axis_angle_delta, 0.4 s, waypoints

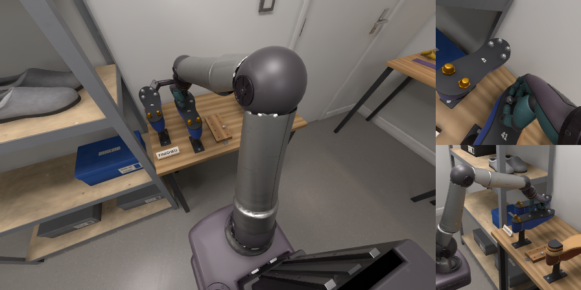R 608 44 166, -2 -1 -100, 99 13 -2, 12, tips 17 28 106, 17 66 107, 6 43 74, -10 40 65, -21 39 60. Base. Camera 10 123 626, 56 -25 -79, -40 -91 0

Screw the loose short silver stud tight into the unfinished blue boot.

position: 0.3 0.0 0.1; rotation: 0.01 -0.01 1.00 49.4; gripper: 0.9; thumb: 0.0 0.5 0.0; index: 0.0 -0.4 0.1; middle: 0.0 0.0 0.0; ring: 0.1 0.0 0.0; little: 0.0 0.0 -0.1
base: 0.0 0.0 0.0
